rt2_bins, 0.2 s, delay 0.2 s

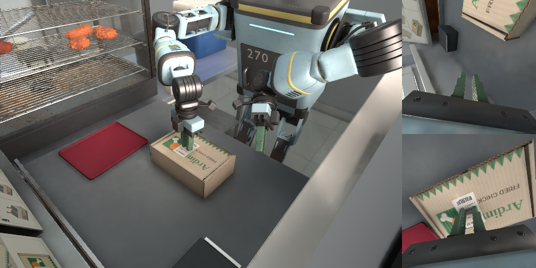R 525 -31 91, 1 1 -100, 17 99 1, 16. L 444 187 152, 67 41 -62, -68 0 -74, 16. Base. Camera 979 409 630, -60 -51 -61, -66 75 3

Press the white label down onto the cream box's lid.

0 114 128 129 128 128 128 219 128 128 128 128 128 128 218 128 128 128
